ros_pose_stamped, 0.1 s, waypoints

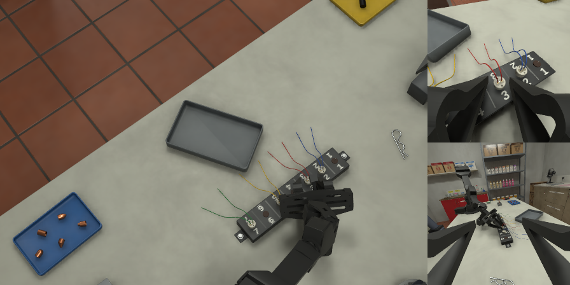R 312 -259 221, 9 99 -11, 99 -10 -6, 66. L 332 15 37, 65 -35 -67, -48 -88 -1, 30. Camera -30 436 1385, 38 -20 -90, -56 -83 -4
right_pose: {position: {x: 0.3120, y: -0.2588, z: 0.2209}, orientation: {x: -0.566, y: -0.484, z: -0.478, w: 0.465}}
right_gripper: {position: 0.0660}
left_pose: {position: {x: 0.3318, y: 0.0149, z: 0.0366}, orientation: {x: 0.885, y: -0.228, z: 0.394, w: 0.098}}
left_gripper: {position: 0.0297}

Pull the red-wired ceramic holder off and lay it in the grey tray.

right_pose: {position: {x: 0.3119, y: -0.2588, z: 0.2210}, orientation: {x: -0.566, y: -0.483, z: -0.478, w: 0.466}}
left_pose: {position: {x: 0.3351, y: 0.0143, z: 0.0316}, orientation: {x: 0.885, y: -0.228, z: 0.394, w: 0.098}}
